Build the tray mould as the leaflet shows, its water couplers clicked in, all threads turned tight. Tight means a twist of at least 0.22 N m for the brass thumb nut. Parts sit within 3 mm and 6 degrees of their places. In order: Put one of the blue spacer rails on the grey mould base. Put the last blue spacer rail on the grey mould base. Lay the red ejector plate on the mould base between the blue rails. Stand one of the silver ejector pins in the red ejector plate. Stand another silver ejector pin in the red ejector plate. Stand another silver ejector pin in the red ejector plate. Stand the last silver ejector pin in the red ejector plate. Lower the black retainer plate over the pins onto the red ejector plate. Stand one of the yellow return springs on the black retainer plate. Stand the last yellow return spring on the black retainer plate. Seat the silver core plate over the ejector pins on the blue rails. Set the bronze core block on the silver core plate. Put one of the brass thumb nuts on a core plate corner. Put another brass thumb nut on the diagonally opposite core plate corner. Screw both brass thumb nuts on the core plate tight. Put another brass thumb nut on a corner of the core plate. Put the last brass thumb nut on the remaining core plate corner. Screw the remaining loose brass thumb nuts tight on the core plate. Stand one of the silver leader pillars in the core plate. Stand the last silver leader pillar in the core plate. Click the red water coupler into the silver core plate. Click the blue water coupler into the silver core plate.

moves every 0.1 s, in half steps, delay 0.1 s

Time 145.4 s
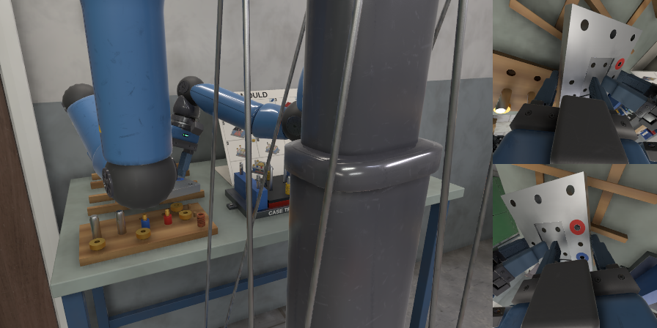C518 R449576459472593475569538562061e530535433 L432576443529592526567461563062e461540365

R551492473496534505500 L553492515504538495500
R551492482496534505500 L554494522504538495500
R548490492497534507500 L557494530504536495500
R547490499497534507500 L558494537504536495500
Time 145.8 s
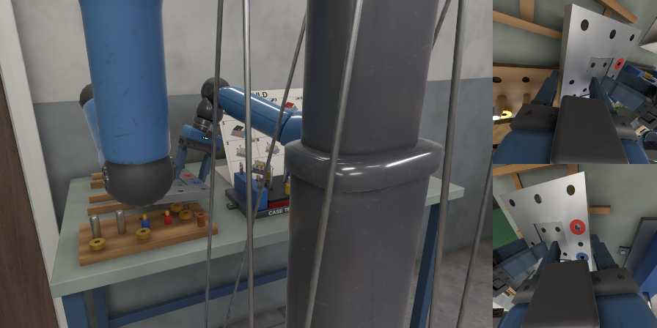C518 R462576456466593483583538541061e545539423 L442576445535592516582461542062e460540367

R546490507497534505500 L559492544504536495500
R544490515499534506500 L558492550504536495500
R540490524499534506500 L559494557504536495500
R537492529499532506500 L557496561504534495500
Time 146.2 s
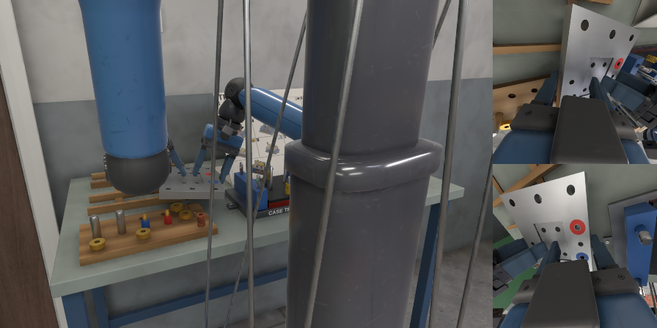C518 R474577459463593493591538518061e557540415 L452576454539592507590461519062e457539375

R529496527499526506500 L552500554503528495500
R519504520499520506500 L543508541503522495500
R504510511501510507500 L529516523503512495500
R496518505501504507500 L522520510503506495500
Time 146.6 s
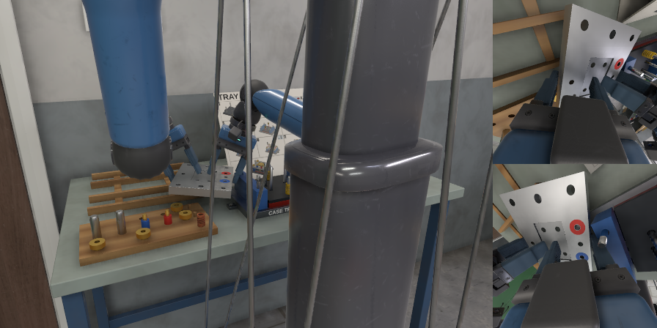C518 R482578464462593500593538500061e561539411 L459578464539592500592461501062e455537387

R492518503 L520512505
hold
R495512502 L520496505
hold
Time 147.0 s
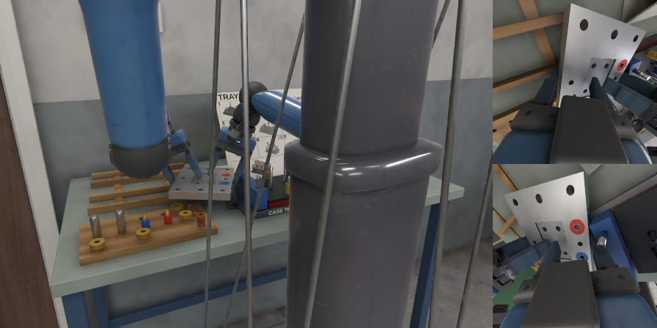C518 R482579464463593501593537500060e561539411 L459581464539592500592461500062e455537387

hold
hold
R493504501 L518488504
R493488501e504482495 L518474504e500482500
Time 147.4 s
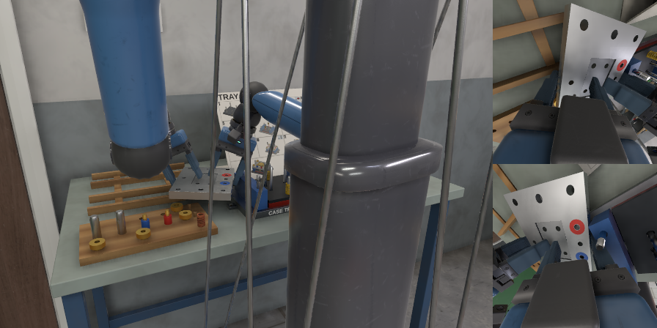C518 R482579464463593501593537499060e562539411 L459581464539592500592461500062e455537388

R493470501e503464495 L520458505e500464500
R495450502e502456496 L521448503e500456500
R496440503e500458500 L522448500e500458500
R496444500e500458500 L521458499e501460498
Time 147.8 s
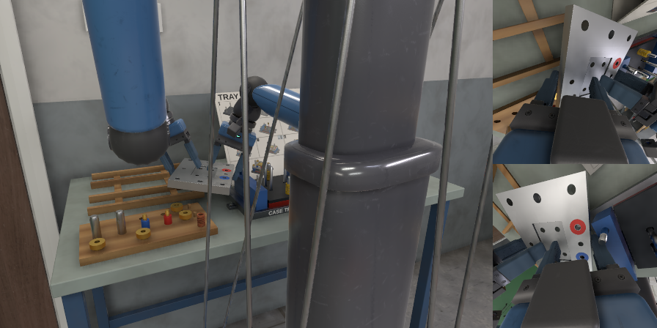C518 R482573465462592500592538498061e562531410 L459572465539592499592461500062e455528388

R491468500e500472500 L516476499e501472498
hold
hold
hold
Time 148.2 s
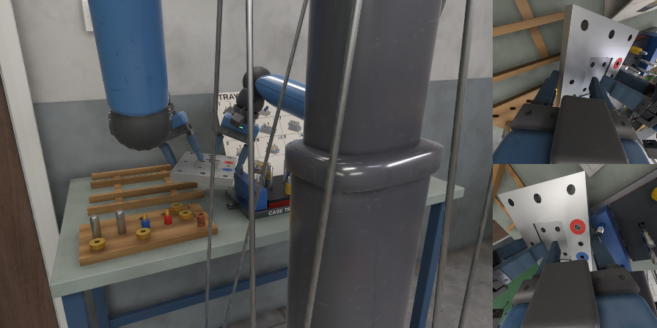C518 R483570465462592500592538499061e563527410 L460569465539592500592461500062e456525388

R487486500
hold
hold
R491472500501500507500 L515478501500502496500
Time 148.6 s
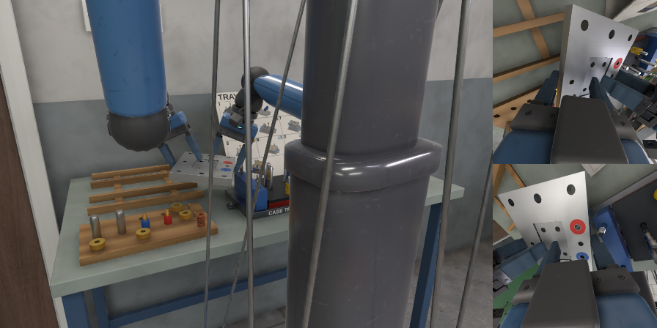C518 R483570465462592500592538499061e562527410 L460569465539592500592461500062e455525388

R493450501501502507500 L518458504500506496500
R501442503504510506500 L528450511503512495500
R513450506504516506500 L538454518503518495500
R523462507501524507500 L552466525500526496500
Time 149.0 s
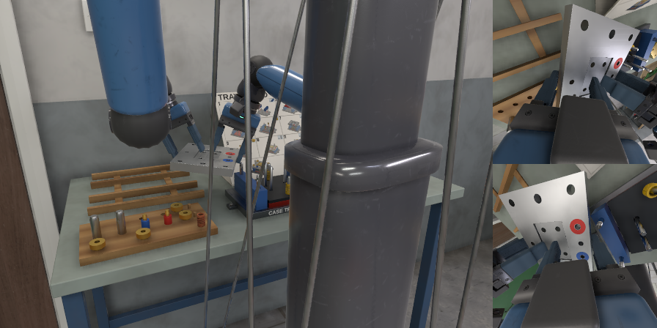C518 R485563465462593503592538494061e563527409 L462562466539592498592461495062e455524390

R533474509501530507500 L562480532500534496500
R537482511503534508500 L567488532500536496500
R536486509503534508500 L568490529500536496500
R535486506504534506500 L569492522501536494500
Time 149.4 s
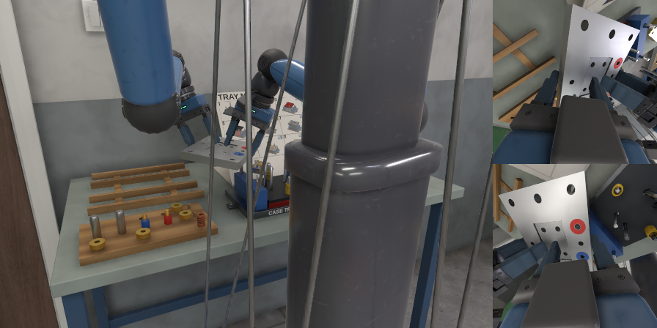C518 R495560467463592511588538472061e567526404 L473559473537592488588461473062e457521401

R535486501504534506500 L569492518501536494500
R532486498504536506500 L568494511500536496500
R533486496504536506500 L570494507500536496500
R532486493504534506500 L570494503498536495500
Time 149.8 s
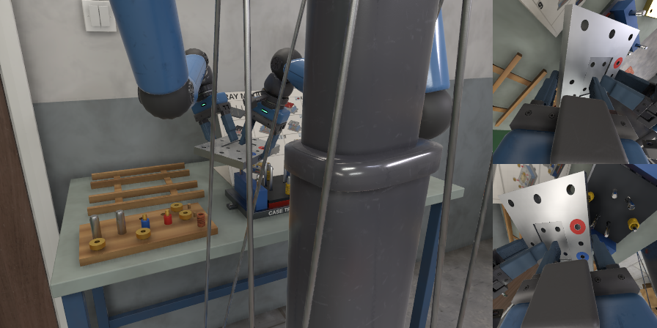C518 R504560466468593521578538450061e574524396 L485559478533592479578461451062e462516410

R533486492504534506500 L572494499498536495500
R533486487505534504500 L572494493497536496500
R533486483506536505500 L571494486499538497500
R532488480506536505500 L571496481500536496500
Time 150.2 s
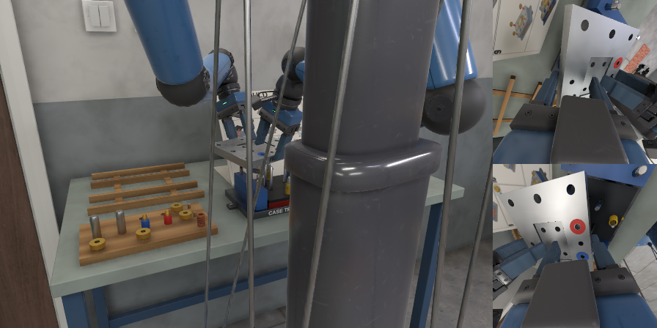C518 R514560462475593528562538431061e581520389 L498559479526592471562461432062e469511417

R531488477505534504500 L571496477497536496500
R527490480505532504500 L566498474496534498500
R523494485506528505500 L557498474497530496500
R514500494506520505500 L540506477495520496500
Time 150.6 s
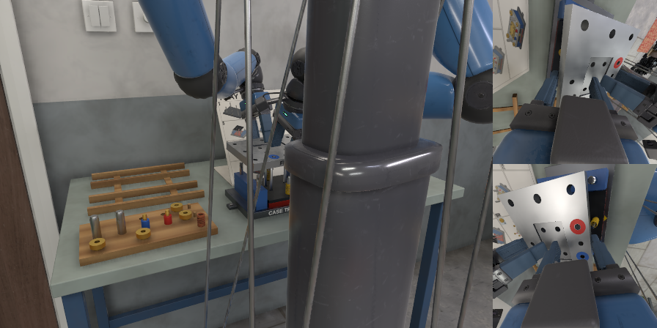C518 R522560456483593534542538418061e592514386 L511559476518592466542461418062e477508420

R502506501 L522512482495510497500
R495502506505504503500 L511510486
R492494507
L504498487496502498500
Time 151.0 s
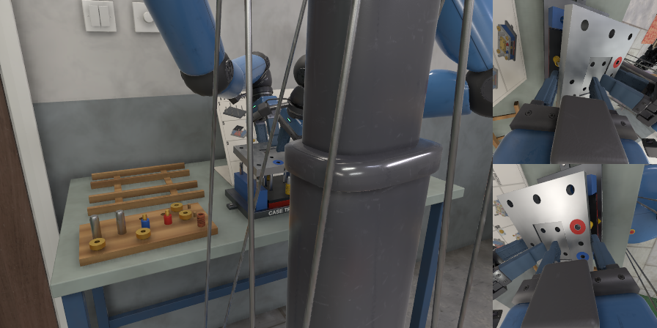C518 R524563454486593535536538415061e597512386 L515561475516592464537461416062e480507420

hold
hold
R494490513500500500500 L507504490489500495500
R492492516490498497500 L505512494478500490500
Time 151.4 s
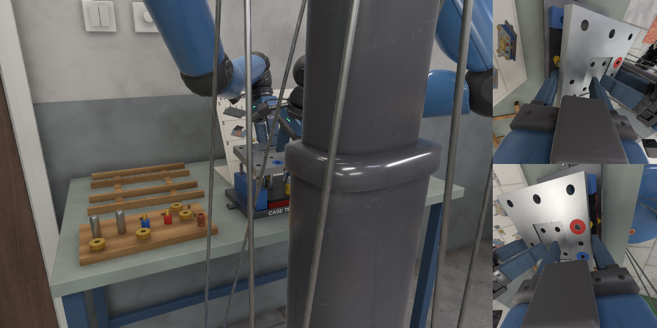C518 R524563454487593534537536414061e595513386 L515562475516591463536459416062e480506421

R491492518488498497500 L504516495477500489500
R491494518491500496500 L504514495482502491500
R490500515 L504510491487502494500
R492504512504500502500 L506508487
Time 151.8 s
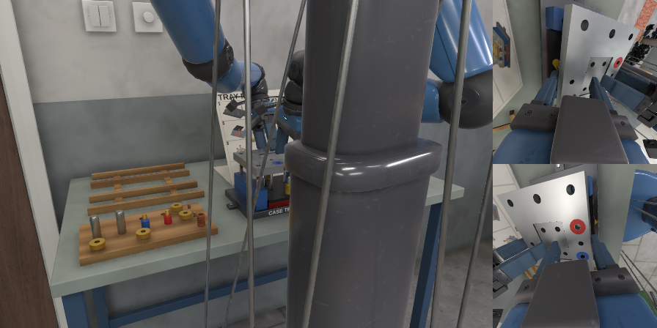C518 R524564456491597524538525411061e587517386 L514566477521586454534449421062e480500428

R494506508 L508512484
R494514508 L507520486496500498500
R495510511 L505516489
hold
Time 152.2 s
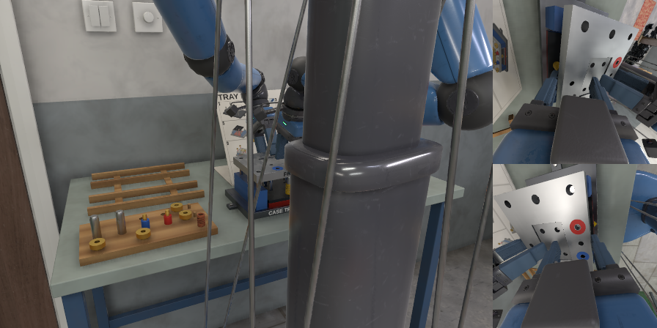C518 R524568455491597523539525411061e587517386 L515569476521586453534449421062e480498429

hold
hold
R493490510503500504500 L503500490492500498500
R492492512499502502500 L503504490489502499500
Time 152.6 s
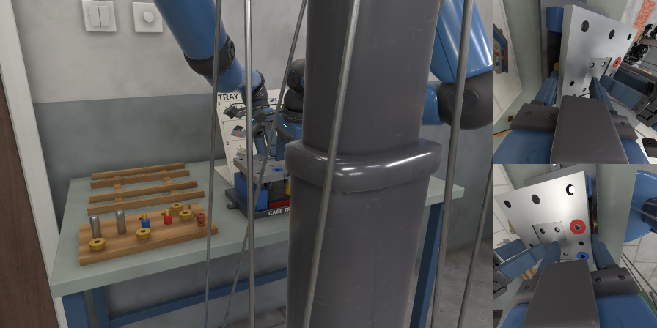C518 R524568455491597523539525411061e587517386 L515570476521586453534448421061e480498430

R492498512 L505506489492502498500
R493502510 L505506489
R494498508505500504500 L503502488
L503502488
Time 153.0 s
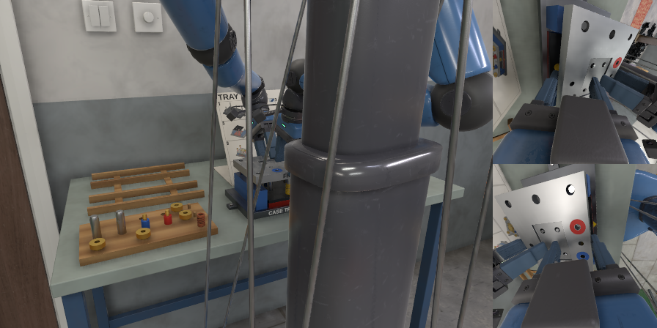C518 R524569456491597520538522410061e585518387 L515571476521584450533446422061e481493434

hold
hold
R494494508 L505494489
R496490509 L505490489
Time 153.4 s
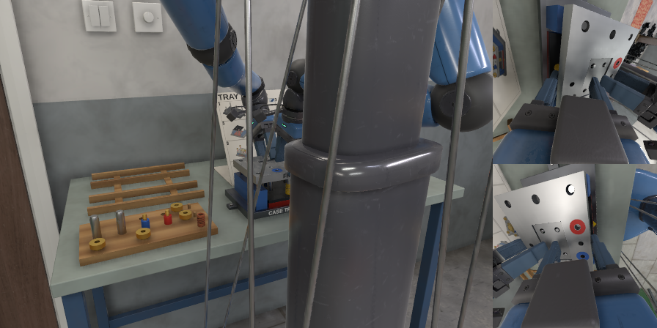C518 R524569456491597520538522410061e584518386 L515572476521584450533446422061e481493434

R496494509 L505496489
R494498508 L505502489
R494498508 L503502488
L505498489
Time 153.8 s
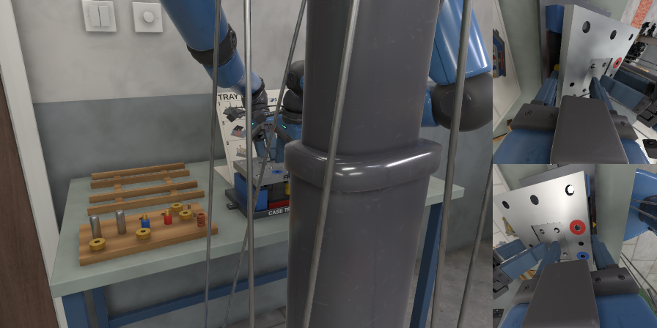C518 R524570455491598520538522410061e585518386 L515572476521584450533446422061e481493434

hold
hold
R494484508502502501500 L505492489492500498500
R494478508499502502500 L505488489490502497500
R493486510 L504492491
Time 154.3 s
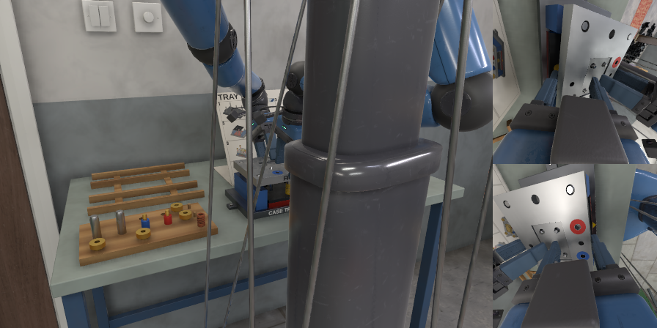C518 R524570455491598519538521410061e584518386 L515572476521583449533445423061e482491435

R495498511 L505502489
hold
R494492508 L504498487e504486511
Le505490507
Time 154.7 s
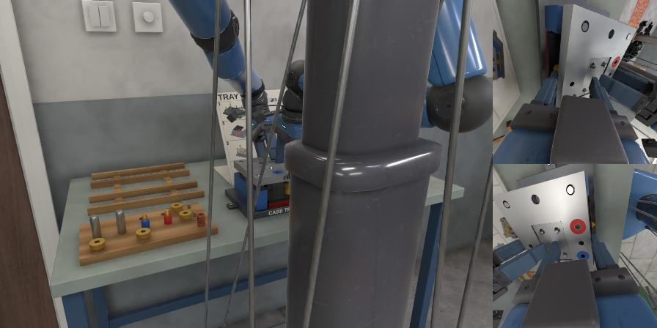C518 R524570456491598517538519409061e583518386 L515572476521583448532444424062e483486438

hold
L505498489
R495500511e499512502 L505506489e502508501
R494510508e499524502 L503516488e501522498
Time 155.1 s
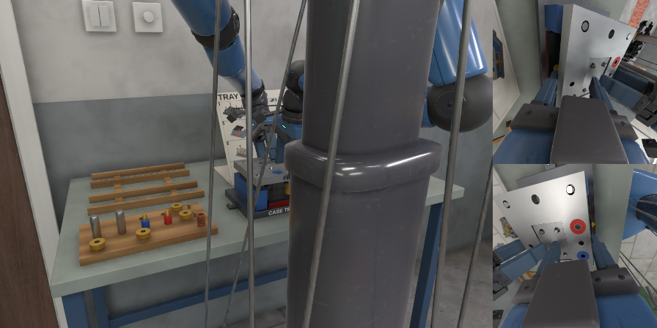C518 R524570455491598518538520409061e583518386 L515573476521583448532444424061e483484439

R494514508e499528502 L503520488e501528498
R495506511e499518502 L505512489e500518500
L505500489
hold
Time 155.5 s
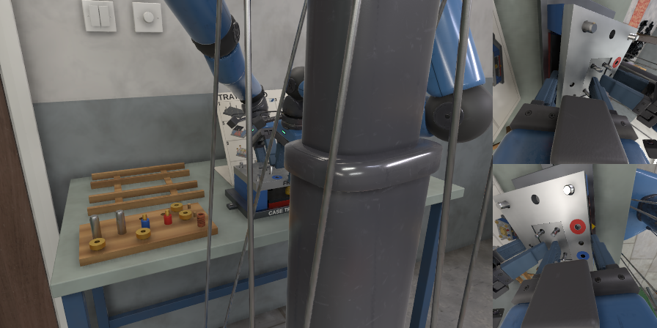C518 R524573455491598518538520410061e583523386 L515576475521583448532444424061e483489439

hold
R497498507 L503498495500500500500
R498496504 L501496498505500503500
R498496499 L497492501512500503500
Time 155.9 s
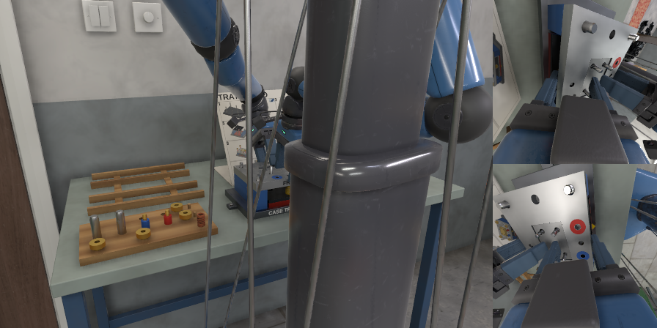C518 R524573455491598518538520409060e583523386 L515577476521583448532444423061e482492437

R500496496 L496488505515500505500
R503498493 L495488506515500505500
R503498493 L497490505513500504500
R503498495 L498496504512500503500
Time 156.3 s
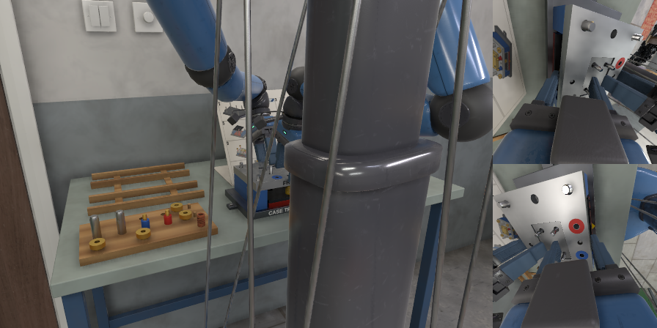C518 R524573455490598520537522410060e585522386 L514575477518589458534454418060e481504428

hold
L499498502502500501500
hold
hold
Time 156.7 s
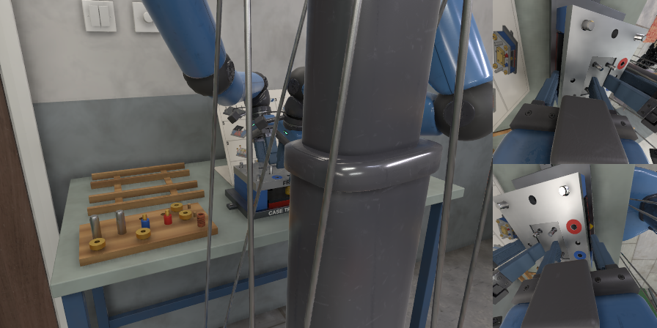C518 R524573454490598520537522410060e586521385 L514574477516591463535459416060e480507424

L501500498
hold
hold
L501500498
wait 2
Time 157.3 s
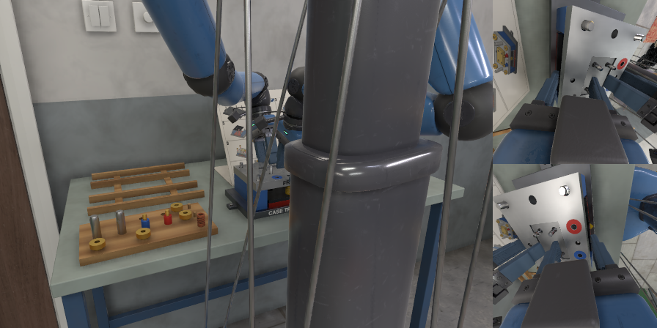C518 R524573454490598520537522410060e586521385 L514574477516591463535459416060e480507424

hold
R500478500 L498474499
R500458500 L498452499
R497458505498506499500 L488456501502496501500
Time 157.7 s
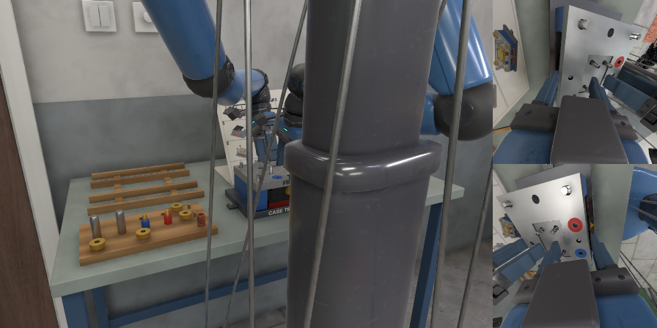C518 R524569454490597520537522410060e586521385 L514571477516591463535459416060e480508424

R493470514496514498500 L473474500502490501500
R490484526495524497500 L447492503502478501500
R489498532493530497500 L423502507504470502500
R487506536491530496500 L412510508505466503500
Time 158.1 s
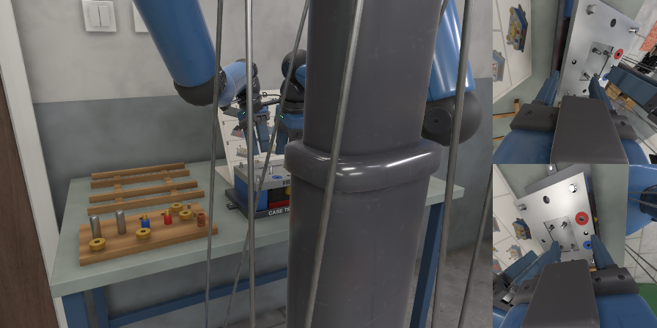C518 R523564458493598518525519405060e581524389 L506566478519592467545461420060e476512421

R485510535493530497500 L408512506505464504500
R487524531494530499500 L409510500505464504500
R491540527494526499500 L412508497505466504500
R494544517496518500500 L411508495504466506500
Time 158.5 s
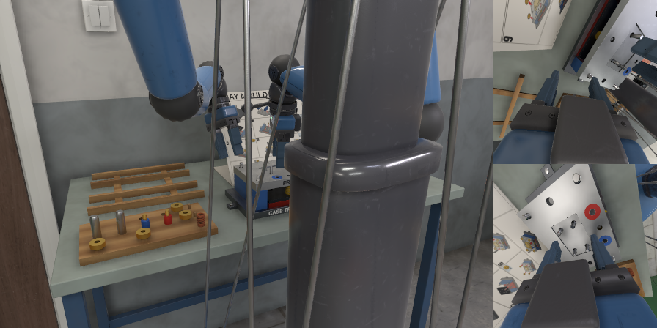C518 R520569466499599513503513401060e571529398 L485568479525594477566466434060e466518414

R497540507498508499500 L410508492504464506500
R499528502 L411506486504464506500
L412506484504466506500
L413508482503466508500
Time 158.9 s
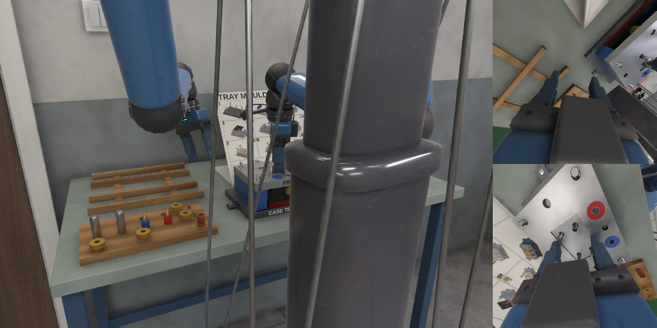C518 R520572467500600510498510400059e568530401 L466569476526596487583471453060e458522407

L414508480501464507500
L416504472501464507500
R499526502 L418504467501466507500
L420506463501466507500
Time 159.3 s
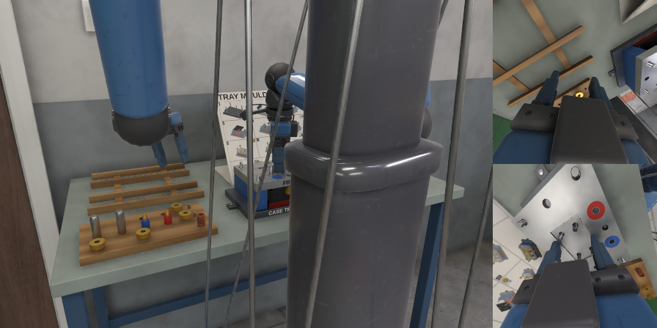C518 R520572467500600508498508400059e568530401 L447571470523597495594476477060e453526398

L421506462501464507500
L425506457498464508500
L428506452498466508500
L431504449499466506500
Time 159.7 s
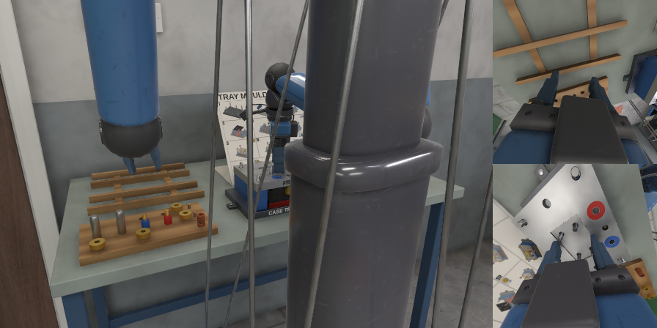C518 R520572467500600508498508400059e568530401 L430572461519598501598481503060e451528389

L435504446497464505500
L439506443497464507500
L442506441497466507500
L446506436497466507500
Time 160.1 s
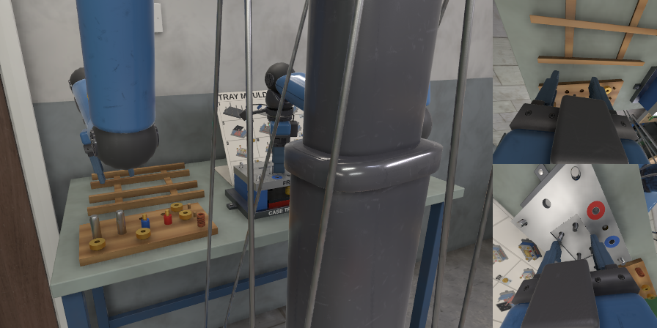C518 R520572467500600508498508400059e568530401 L416573448513599505594486530060e451530381

L450506434497464507500
L455504432495464506500
L461504430495464506500
L465506430495466506500
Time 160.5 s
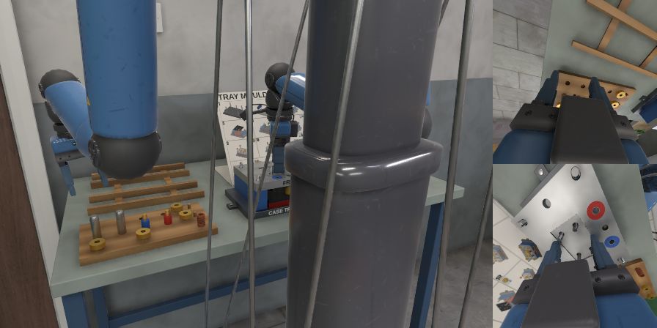C518 R520572467500600508498508400059e568530401 L406574432507600505583491555060e454532373

L466506428495466506500
L469506427493464505500
L473504427494466504500
L479504439494472504500
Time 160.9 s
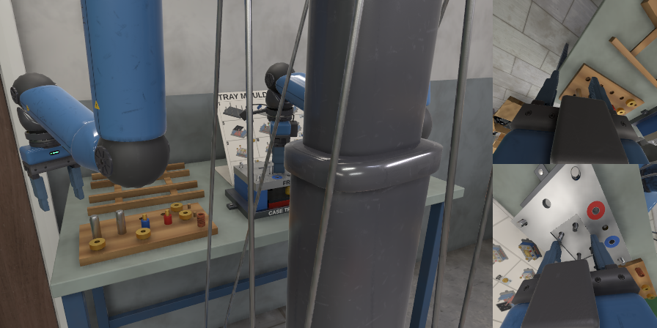C518 R520572467500600508498508400059e568530401 L398575413502600502563497577060e460532366

R499526502506502501500 L484504455494478504500
L491502478496488503500
hold
hold
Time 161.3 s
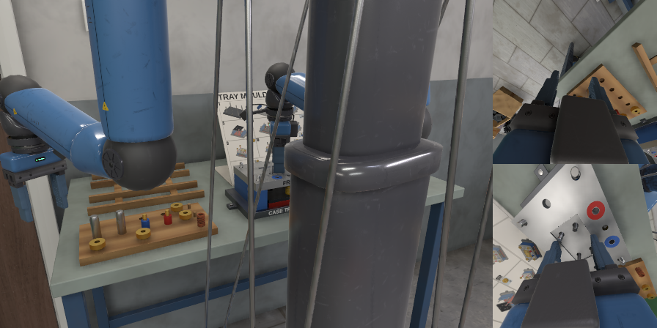C518 R520572467500600508497508400059e567530401 L396575407500600500555500583060e462532364

L499502502
hold
R499522502 L499496502
R499510502e515480487 L498484504e499484502
R499492502e515462487 L498470504e499466502
R499470502e512454490 L499456502e499456502
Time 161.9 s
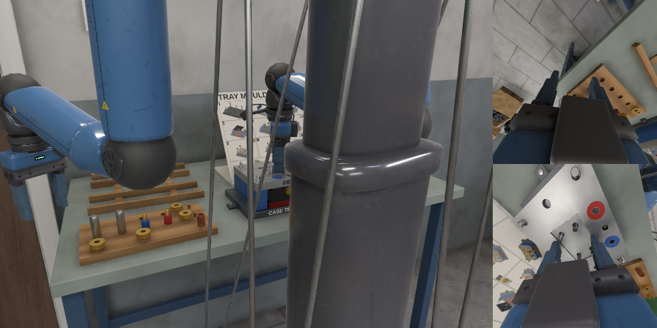C518 R520572467500600509497509400060e568527400 L396573407500600500555500583060e461529364

R500448500e504454495 L500448500e497456501
R501448498e504456497 L501450498e497456501
R501456498e504458497 L501456498e500458500
R500462500e501460498 L500462500e500460500
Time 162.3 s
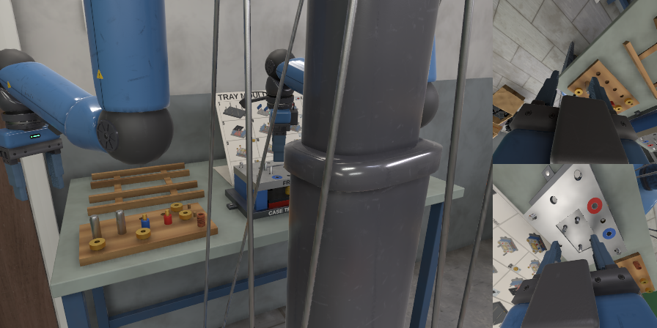C518 R519563467500599511497511401060e569519400 L396563407500600500555500583060e461522365

R499462502e501460498 L502464501e500460500
R499464502e501460498 L500464500e500460500
R500472500e501460498 L500472500e501460498
R501486498e502472496 L500486500e501472498
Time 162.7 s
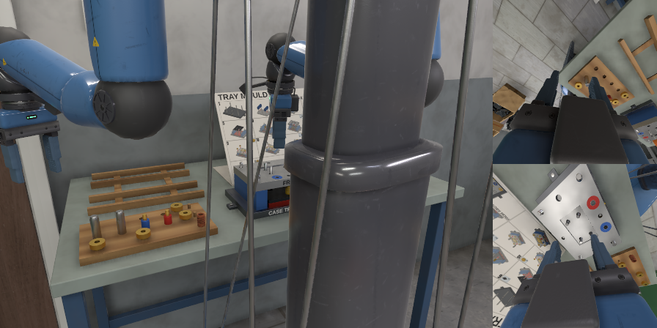C518 R519555467500599511497511401060e569510400 L396554407500600500555500583060e461513364

hold
hold
hold
hold
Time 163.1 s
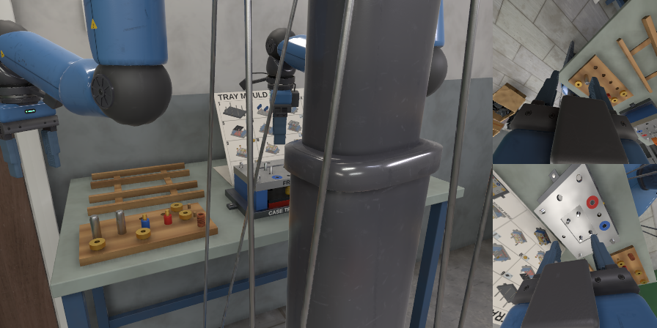C518 R520553467500599511497511401060e569507399 L396553407500600500555500583060e462509364

hold
B498497500
B495492500
B491485500
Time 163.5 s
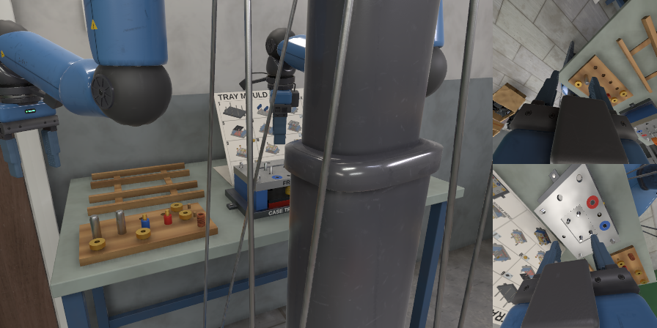C518 R520553467500599511497511401060e570507399 L396553407500600500555500583060e462509364

B487478500
B483472500
B480468500
B478464500
